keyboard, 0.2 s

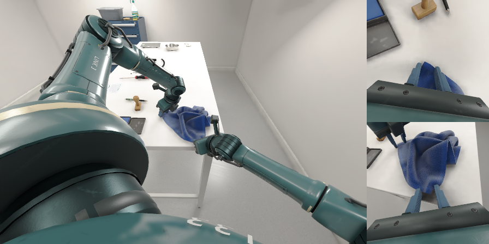R 69 470 413, -28 66 70, 92 -1 38, 33. L -102 469 603, -37 88 30, 63 0 78, 33. Camera 1307, 0 66 75, 100 0 0

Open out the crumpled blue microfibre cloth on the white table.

R> a1 f4 w2 x31 L> a1 f5 w1 x33
